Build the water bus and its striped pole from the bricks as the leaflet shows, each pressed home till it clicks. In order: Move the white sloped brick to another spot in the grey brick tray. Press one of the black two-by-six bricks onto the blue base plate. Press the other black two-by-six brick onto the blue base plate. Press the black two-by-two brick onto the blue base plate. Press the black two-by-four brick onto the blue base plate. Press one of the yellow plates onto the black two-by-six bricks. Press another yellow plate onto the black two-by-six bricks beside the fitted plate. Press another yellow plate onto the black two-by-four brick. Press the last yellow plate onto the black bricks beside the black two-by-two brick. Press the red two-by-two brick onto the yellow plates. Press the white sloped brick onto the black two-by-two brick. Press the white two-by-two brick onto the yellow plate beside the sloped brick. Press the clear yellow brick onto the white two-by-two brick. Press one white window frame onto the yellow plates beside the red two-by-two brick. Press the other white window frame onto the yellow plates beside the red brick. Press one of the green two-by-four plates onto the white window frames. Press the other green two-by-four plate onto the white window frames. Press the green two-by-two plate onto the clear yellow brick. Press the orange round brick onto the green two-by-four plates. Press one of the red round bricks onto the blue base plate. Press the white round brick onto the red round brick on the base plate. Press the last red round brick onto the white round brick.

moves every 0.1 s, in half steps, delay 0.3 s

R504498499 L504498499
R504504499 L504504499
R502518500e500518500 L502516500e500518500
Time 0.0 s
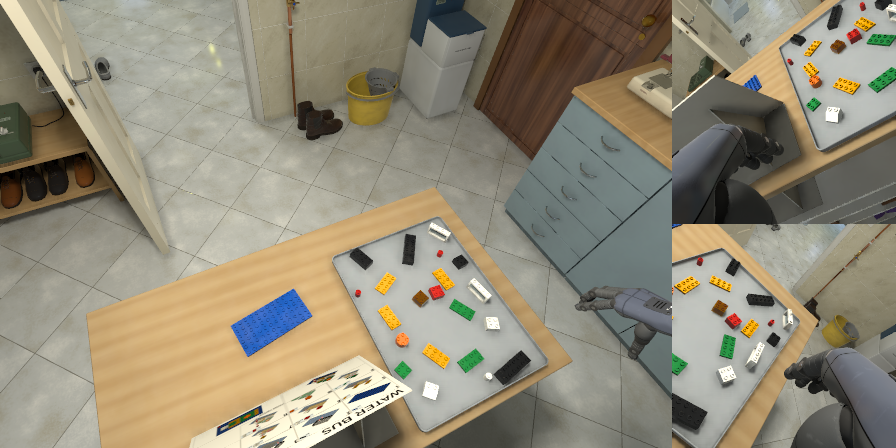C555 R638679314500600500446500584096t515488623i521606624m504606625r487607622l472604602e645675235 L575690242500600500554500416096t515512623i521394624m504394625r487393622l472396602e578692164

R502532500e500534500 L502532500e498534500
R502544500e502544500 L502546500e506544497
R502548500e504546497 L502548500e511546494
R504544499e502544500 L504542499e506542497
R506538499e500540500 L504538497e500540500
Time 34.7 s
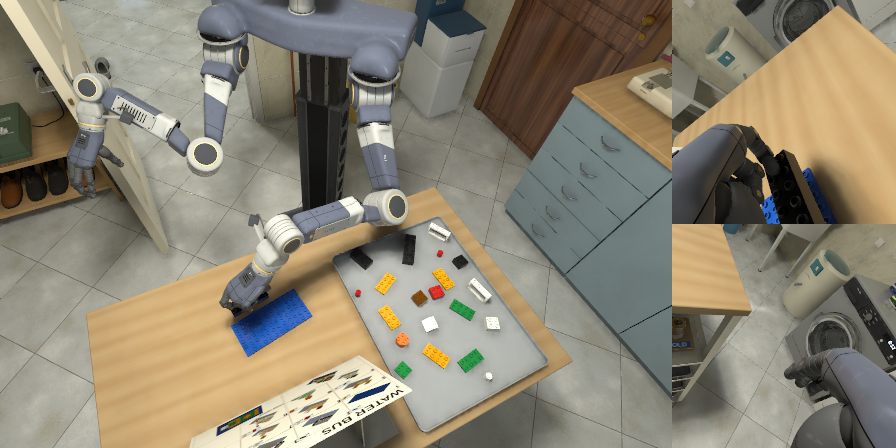C555 R349700421500600500465500406096t515488623i521606624m504606625r487607622l472604602e417685429 L454723343503600496583500556030t516484608i516423609m506455562r490457556l478458551e537694398

R500500502 L532532486498498498500
L519528492498498498500
L508522499
L502514502
hold
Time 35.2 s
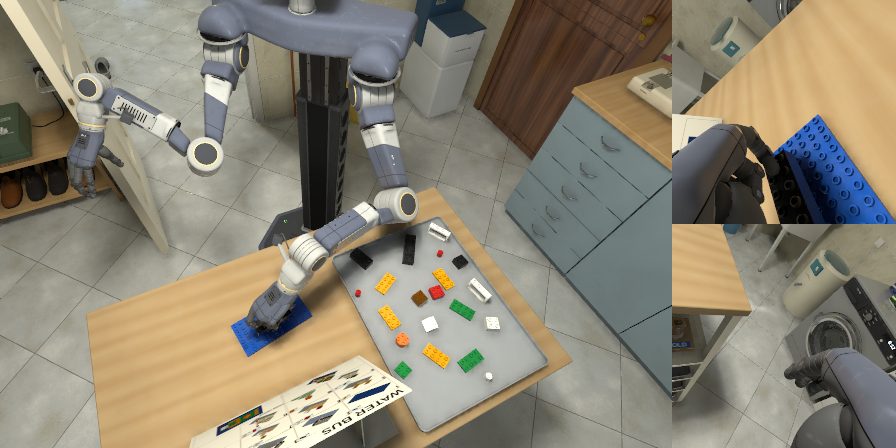C555 R349700421500600500465500406096t515488623i521606624m504606625r487607622l472604602e417685429 L467733336505599492583500556030t516484608i516423609m506455562r490457556l478458551e544697403

L500500502
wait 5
L500502502498502500500
L500504502498502498500
L500506502
L500508502
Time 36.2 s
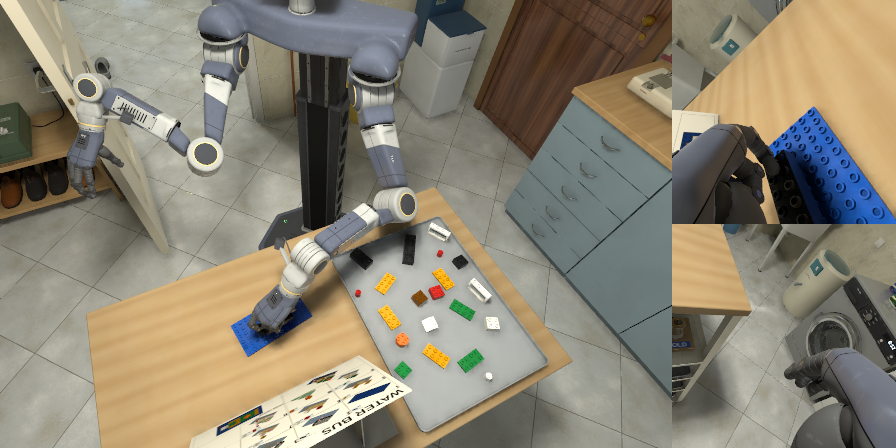C555 R349700421500600500465500406096t515488623i521606624m504606625r487607622l472604602e418685429 L467736336506599491583500556030t516484608i516423609m506455562r490457556l478458551e544699404

L501518504
L501528506502500498500
L503538506505500493500
L503546507506500491500t501492500
L503546507506500501500t501494500i501506500
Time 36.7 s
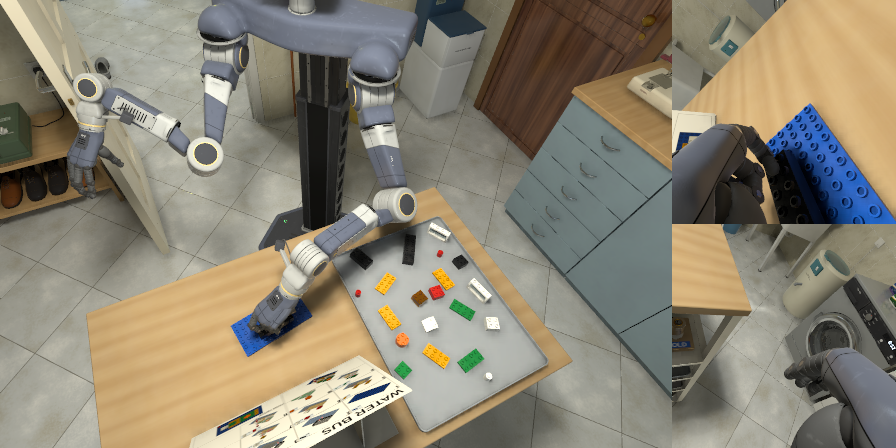C555 R349700421500600500465500406096t515488623i521606624m504606625r487607622l472604602e418685429 L467738336506599490583501555030t516484608i516423608m506455562r490457556l478458551e544700405

L503542507504502509500t501496500i501505501
L503542507504502501500i500505501
L503540506504502491500t501497501i500503500m500500501
L501520504501502496500t501498501i500502501m500501502r500500501l500500501
L501498504497502505500i500503502m500501503r500501502l501501502e511504506
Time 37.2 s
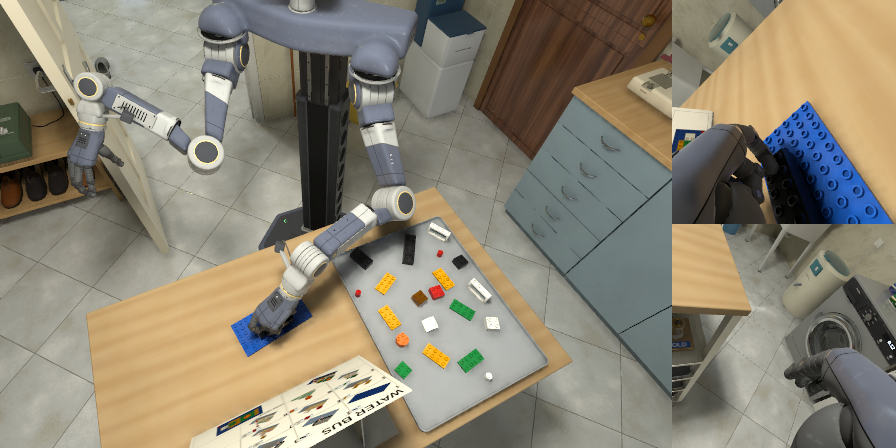C555 R348700421500600500465500406096t515488623i521606624m504606625r487607622l472604602e418685429 L467739336505599491583501556030t515484607i516422608m506455562r490457556l478458551e543700405

L503496504t500496500i500504501m500500501
L503496504i500503500r499500500l501500500
Lt500497500i500502500
Lt501495499i501504499
Lt501492499i501507498
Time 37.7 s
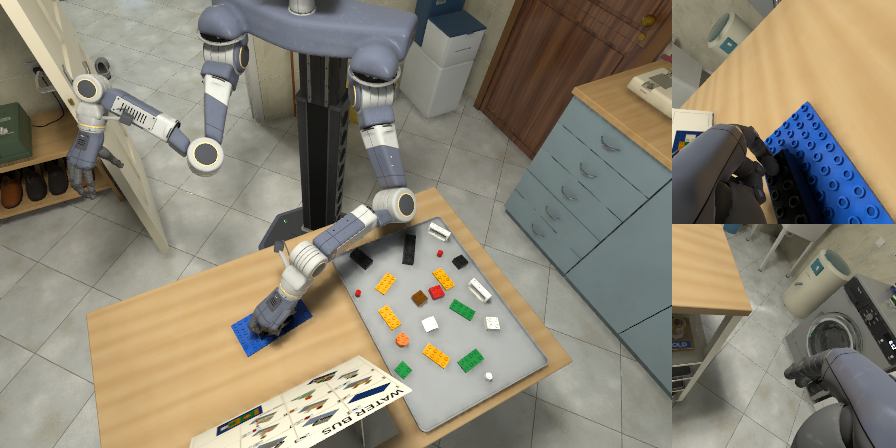C555 R348700420500600501465501406096t515488623i521606624m504606625r487607622l472604602e418685429 L467739336507599490583500556030t515485608i516423608m506456565r490458558l479459553e544700404

Lt501491499i501508498m500500499l500500499
Lt501494499i501506499
L500494502t500498500i500502500m501500500l501500500
L500492502t500501501i500499501m500500501l500500501
L500490502t499503503i499498504
L500490502t499503504i499496506
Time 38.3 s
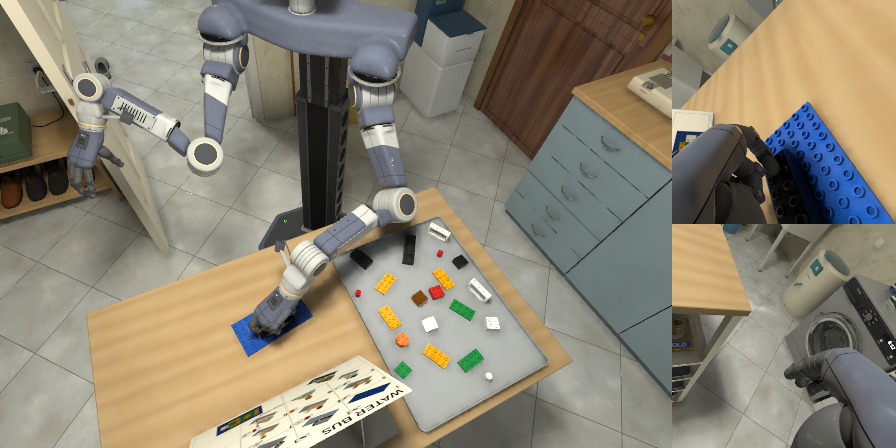C555 R349700421500600500465500406096t515488623i521606624m504606625r487607622l472604602e417685429 L467739336507599490583500555030t515484608i516423609m506455564r489458557l478459551e544700405

L500490502t500503504i500496505m500501503r500501502l501501502
L500490502t500503503i500497502m500501505r501501504l501502503
L500492502m500501507l500501502
Lm500500506r500500504l501502503
Lm500500504l501501503
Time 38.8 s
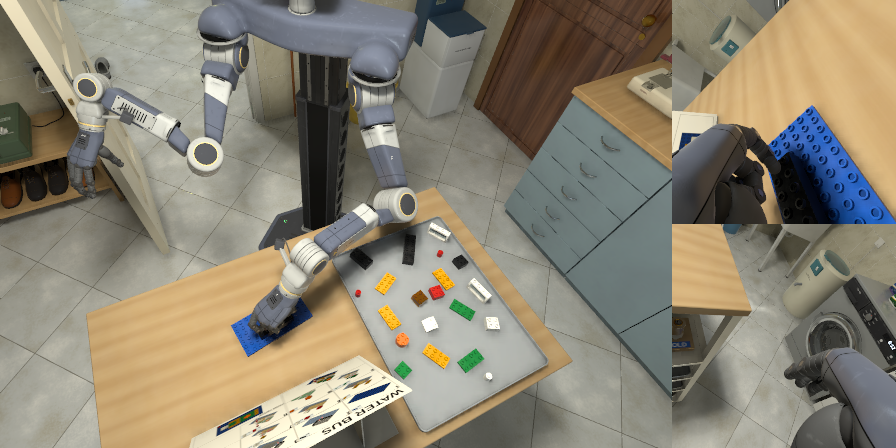C555 R349700421500600500465500406096t515488623i521606624m504606625r487607622l472604602e417685429 L467736336506599490583500556035t514488613i515418615m506456566r489458558l478459553e544699404

Lm500500502
L502498502t501497495i500502495m500500501r500501503l500499503
L507492505500498500500t500496499i500504499
L514484512500496502500t501489498i501510498m500500498r500501500l500499500
L535484524500492502500t500498500i500503500m500500501r500500501l500500501
